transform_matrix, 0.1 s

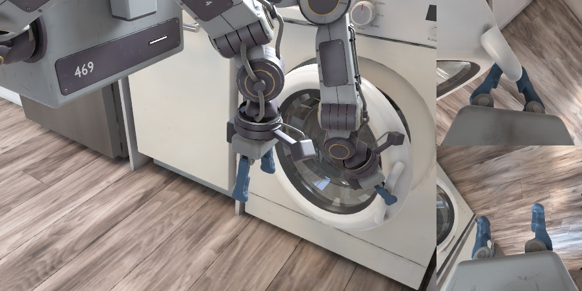R 311 19 416, 0 0 -100, 0 -100 0, 72. L 468 328 250, 56 35 -75, 53 -85 0, 18. Camera 554 -432 809, -48 69 -54, 82 57 0
right matrix: 1.000 0.000 -0.001 0.311 0.000 -1.000 -0.001 0.019 -0.001 0.001 -1.000 0.416; gripper: 0.072
left matrix: 0.636 0.526 0.564 0.468 0.392 -0.850 0.351 0.328 0.665 -0.003 -0.747 0.250; gripper: 0.018

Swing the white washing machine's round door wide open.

right matrix: 1.000 0.000 0.000 0.311 0.000 -1.000 0.000 0.020 0.000 0.000 -1.000 0.416
left matrix: 0.683 0.434 0.587 0.436 0.329 -0.901 0.284 0.269 0.652 -0.001 -0.759 0.249; gripper: 0.000
